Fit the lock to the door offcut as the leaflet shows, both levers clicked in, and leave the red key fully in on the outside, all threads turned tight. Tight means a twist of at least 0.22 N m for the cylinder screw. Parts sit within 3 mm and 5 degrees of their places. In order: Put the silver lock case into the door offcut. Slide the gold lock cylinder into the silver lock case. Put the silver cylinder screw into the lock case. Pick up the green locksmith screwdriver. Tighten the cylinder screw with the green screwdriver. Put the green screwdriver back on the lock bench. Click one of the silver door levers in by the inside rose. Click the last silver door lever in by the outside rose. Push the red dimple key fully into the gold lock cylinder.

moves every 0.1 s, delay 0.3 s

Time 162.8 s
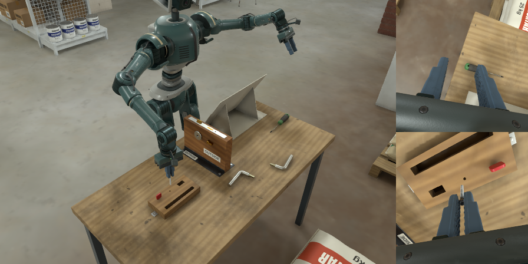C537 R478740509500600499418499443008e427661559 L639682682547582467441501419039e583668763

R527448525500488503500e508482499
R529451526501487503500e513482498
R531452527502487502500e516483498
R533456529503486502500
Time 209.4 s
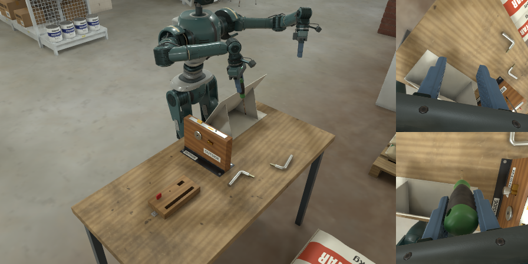C537 R551688588518598498458506409033e466643585 L645678666506595468471471409043e628661750

R465493468500502506500 L531481524500515478500
R474494476500502504500 L528482522501513481500
R484495484500501503500 L521486516501509486500
R490497490 L514491510500506492500
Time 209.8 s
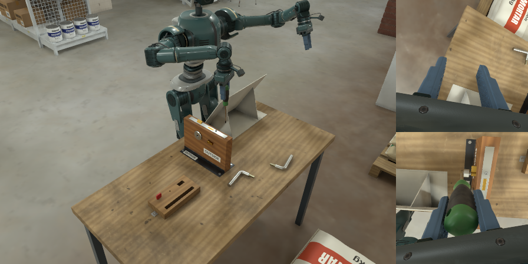C537 R532686570504600500453502412033e457644586 L658670676531588464442488420043e626660761

L507495504500503496500
L502499502
hold
hold
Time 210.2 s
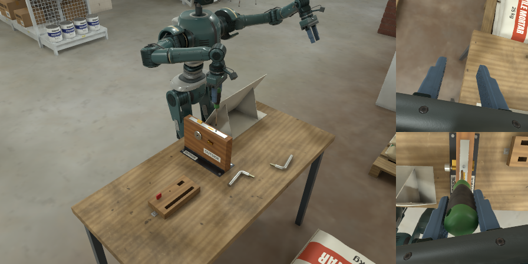C537 R525684564500600500452501412033e455645586 L667665682541582460431500428043e624659766

R501501499500477501500
R501502499500453501500e501499500
R501502499500444500500
R501501499500444500500
